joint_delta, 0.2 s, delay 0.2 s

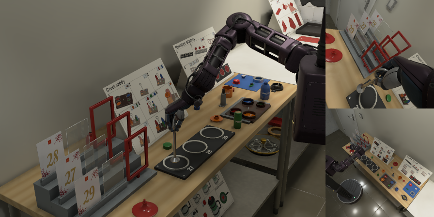R joints 111 30 -125 114 55 -56 95, 511 -59 207, -2 0 -100, 100 9 -2, 1, tips 13 33 104, 18 48 105, 3 45 105, -10 42 102, -23 43 92. Torso joints 768. Base. Camera 144 1245 926, 27 -86 -43, -96 -29 -2

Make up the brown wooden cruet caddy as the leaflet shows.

R501503499501499501500499t500506498i499496499m501498499r500501500l500500500 B509468454
